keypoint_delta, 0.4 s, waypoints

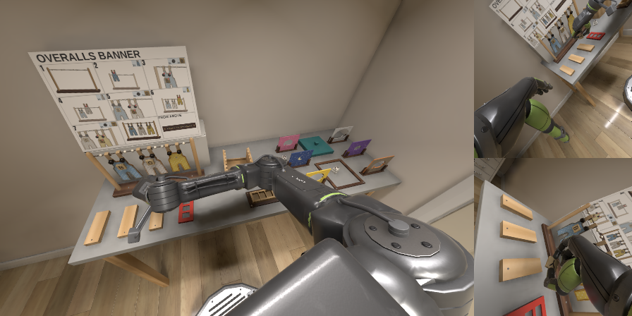R -284 484 297, -8 93 35, -91 -21 36, 11, tips 18 28 107, 18 65 108, 6 44 64, -10 42 58, -22 41 52. L -568 324 -53, 1 100 1, -11 1 -99, 96, tips 15 12 123, 21 -106 124, 4 -106 125, -13 -107 122, -28 -104 102. Base. Head -30 44. Camera 564, 0 69 72, 100 0 0

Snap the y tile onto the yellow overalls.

R529500483472448589489460558t501510496i502491496m500501498r500501498l500501499 L499501500 B499500500
